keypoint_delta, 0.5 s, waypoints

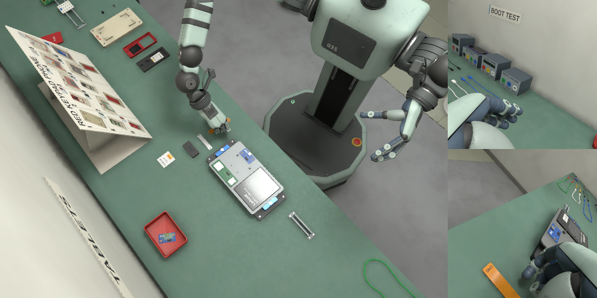R -38 1062 538, 7 100 6, 66 0 -75, 18, tips 14 18 91, 14 60 92, 6 36 62, -8 34 55. L 307 752 352, -87 48 -7, -14 -11 98, 81, tips 13 10 103, 18 -89 104, 3 -89 105, -11 -90 102. Base. Camera 1911, -2 92 39, 100 2 0

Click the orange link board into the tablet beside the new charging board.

R500502500503499497495499503t500505499i500495499m500501499r500500499 L500500500 B500500500
